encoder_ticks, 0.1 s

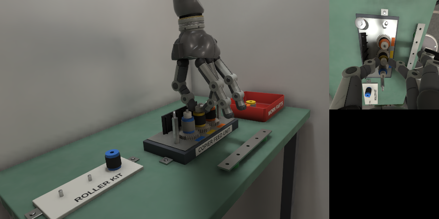R joints -26 42 -48 94 12 74 116, 621 -85 100, -5 -1 -100, -98 -21 5, 21, tips 0 -23 176, 30 96 175, 0 21 178, -30 96 176. Torso joints 687. Camera 180 319 276, 79 -54 -30, -58 -81 -9
1756,2525,1502,3115,2183,2885,3362,21,0,-23,176,30,96,175,0,21,178,-30,96,176,687

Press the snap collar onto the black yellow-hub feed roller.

1756,2523,1501,3113,2179,2890,3362,23,0,-24,176,30,115,164,0,22,178,-30,115,165,687
